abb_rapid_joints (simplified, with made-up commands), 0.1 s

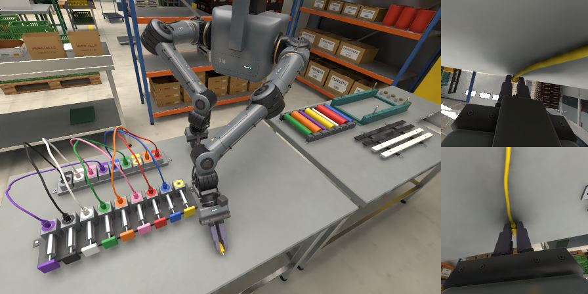R joints 100 -3 -128 94 -66 22 -47, 368 -49 24, -23 -26 -94, 76 -65 0, 14. L joints 79 4 -125 39 -59 -36 2, 729 286 22, 55 61 -57, -74 67 0, 14. Torso joints 446. Base. Camera 1011 383 678, -69 -32 -65, -47 88 7
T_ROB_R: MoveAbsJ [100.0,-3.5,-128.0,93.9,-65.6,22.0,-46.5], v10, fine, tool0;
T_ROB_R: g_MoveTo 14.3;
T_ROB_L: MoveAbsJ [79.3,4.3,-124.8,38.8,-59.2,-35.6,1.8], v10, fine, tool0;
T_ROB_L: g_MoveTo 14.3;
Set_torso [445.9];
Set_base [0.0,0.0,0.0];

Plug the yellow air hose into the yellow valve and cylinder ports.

T_ROB_R: MoveAbsJ [105.0,2.4,-124.2,99.1,-65.9,24.6,-48.0], v300, fine, tool0;
T_ROB_R: g_MoveTo 0.3;
T_ROB_L: MoveAbsJ [83.6,7.1,-121.3,44.0,-63.6,-34.1,3.7], v300, fine, tool0;
T_ROB_L: g_MoveTo 0.0;
Set_base [-0.1,-0.1,0.0];
